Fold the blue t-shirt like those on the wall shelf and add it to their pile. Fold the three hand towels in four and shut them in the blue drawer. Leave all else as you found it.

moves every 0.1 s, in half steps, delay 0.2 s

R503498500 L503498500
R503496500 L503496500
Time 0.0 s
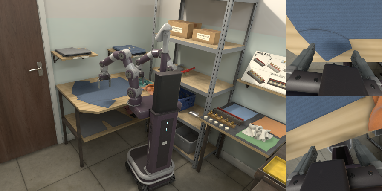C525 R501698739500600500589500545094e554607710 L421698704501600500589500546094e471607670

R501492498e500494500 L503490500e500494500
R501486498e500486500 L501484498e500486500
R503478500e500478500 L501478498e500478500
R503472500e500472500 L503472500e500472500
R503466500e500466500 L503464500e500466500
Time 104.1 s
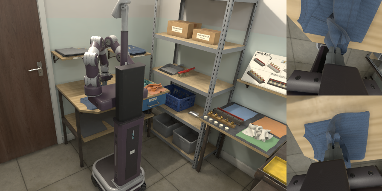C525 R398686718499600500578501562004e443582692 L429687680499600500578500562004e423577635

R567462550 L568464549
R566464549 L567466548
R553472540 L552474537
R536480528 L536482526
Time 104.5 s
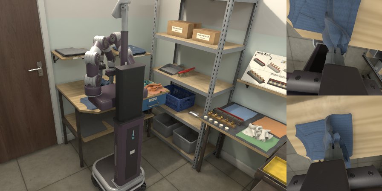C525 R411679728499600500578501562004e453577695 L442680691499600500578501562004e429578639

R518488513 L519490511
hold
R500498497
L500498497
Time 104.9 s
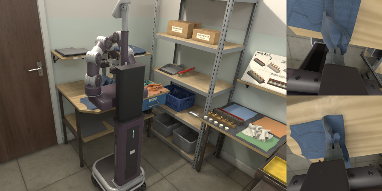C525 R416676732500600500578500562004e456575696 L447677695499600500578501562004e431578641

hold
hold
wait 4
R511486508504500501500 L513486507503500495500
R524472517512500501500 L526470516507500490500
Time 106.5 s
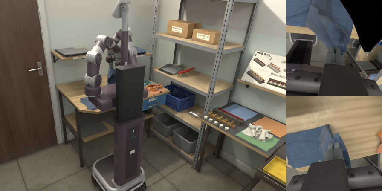C525 R436662748500597525579484560004e471566689 L467663710522596517575472560004e432577641

R529526521502500494500 L528526520
R513526507498500496500 L513528507
R503516500 L503516500
hold
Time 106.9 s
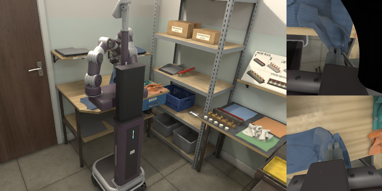C525 R443667753504596527578480559004e470568693 L474668716527594521573466558004e435581645

L499498494500500500500
hold
hold
hold
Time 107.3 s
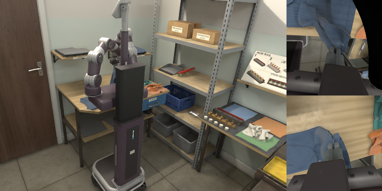C525 R443668753505596527578480559004e470568694 L474668715527594521573466558004e435581646

hold
R498496496 L498498496
R496496495
L498498496
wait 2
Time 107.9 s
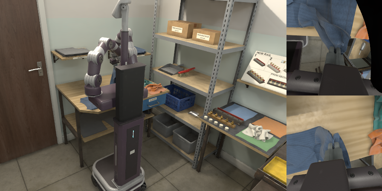C525 R442668753505596527578480559004e470568694 L473668715527594521573466558004e435581646

hold
L501498496
hold
R493500490 L491500489
R476504478498500499500 L476504478499500502500
R457508464496500499500 L457510464497500505500
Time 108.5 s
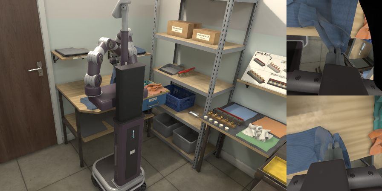C525 R441668752505596527578480559004e470568693 L472669714527594521574466558004e435581645

R440512453493500500500 L442516451495500507500
R434520445491500499500 L434522445494500508500
R435528446491500499500 L435528446495500507500
R438536449491500499500 L437536447495500507500
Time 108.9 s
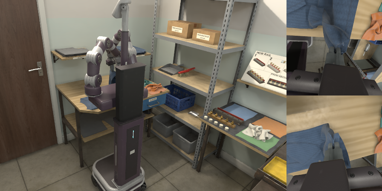C525 R431671744506597522578481560004e463570692 L462672706523595519575470559004e431578640

R440542450491500499500 L439544451497500505500
R443548452491500499500 L442548454497500505500
R443550452491500499500 L442552454
R447552454493502500500e473520500 L444554455498500503500e481518492
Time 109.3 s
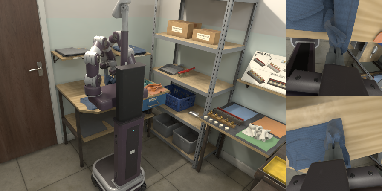C525 R418680734509598516578483561004e453576693 L449681696521596516576474560004e426578636

R448556456494502498500e447544502 L447556457
R450560457495500497500 L451558458
R449560458497500498500 L450560460e483520510
R450562460497500500500e472528497 L450562460e482526512
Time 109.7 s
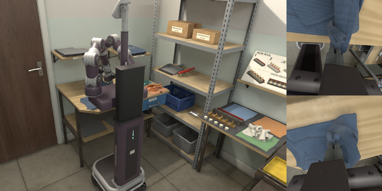C525 R407692725511599512578484561004e441585693 L438693687520597515576475560004e422582635

R454562462497500500500e476524495 L452562461e480532510
R454564462497500498500e475526494 L454564462e480538508
R454568462e451564490 L455564463e477544505
R454570465e474542491 L456566466e477550501
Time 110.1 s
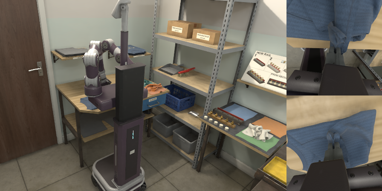C525 R397705717512599510578485561004e431595691 L428706679520597515576475560004e417589637

R456568466e460566487 L456566466e476552500
R462558470 L463558469
R473546476 L473544476e483534503
R483526486 L485524487e487516508
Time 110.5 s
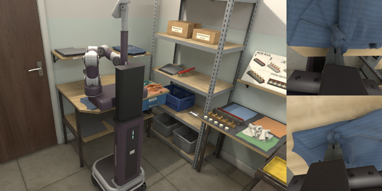C525 R388719710513599509578484561004e422609688 L419720671520597515576475560004e412600637

L495510494
hold
hold
R501498498
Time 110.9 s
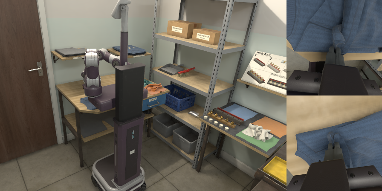C525 R386723708512599509578485561004e420613687 L417724670520597515576475560004e411602638

hold
hold
R503500500 L503498502
hold
L503500500
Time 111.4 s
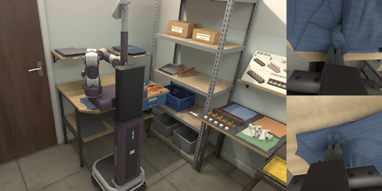C525 R386723708512599509578485561004e420613687 L417724670520597515576475560004e411602638

R502498501
hold
hold
R508480503499500502500 L508480503500500503500
